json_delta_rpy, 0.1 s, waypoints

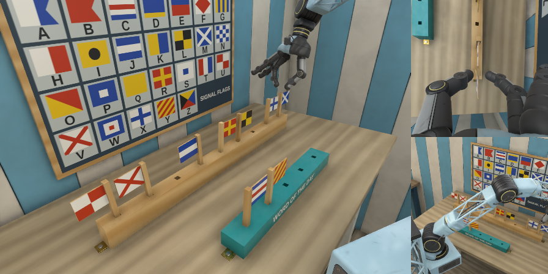R 816 -163 196, -10 40 -91, 92 39 7, 25, tips 0 -25 175, 30 123 159, 0 23 178, -30 123 159. Base. Camera 8 474 476, 83 -31 -46, -37 -93 -4

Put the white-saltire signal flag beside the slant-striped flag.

{"arm": {"position": {"x": 0.0, "y": 0.0, "z": -30.0}, "grip": 0.14, "thumb": {"thumb_x": 0.0, "thumb_y": 2.5, "thumb_z": 0.0}, "index": {"index_x": 0.0, "index_y": 2.3, "index_z": -1.6}, "middle": {"middle_x": 0.0, "middle_y": -3.5, "middle_z": 0.0}, "ring": {"ring_x": 0.0, "ring_y": 2.6, "ring_z": -2.5}}, "base": {"forward": -0.8, "left": 0.0, "turn_left": 0.0}}
